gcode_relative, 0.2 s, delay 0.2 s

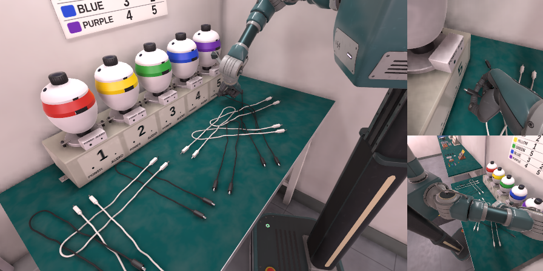R 399 -385 31, 46 -11 -88, -57 -80 -20, 1, tips 19 35 106, 19 56 108, 7 45 62, -10 44 56, -22 42 51. Base. Camera 318 535 538, 15 -77 -62, -99 -16 -3

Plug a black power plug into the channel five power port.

G91 G1 X0.0 Y0.0 Z0.0 A0.0 B0.0 C0.0 S0.0
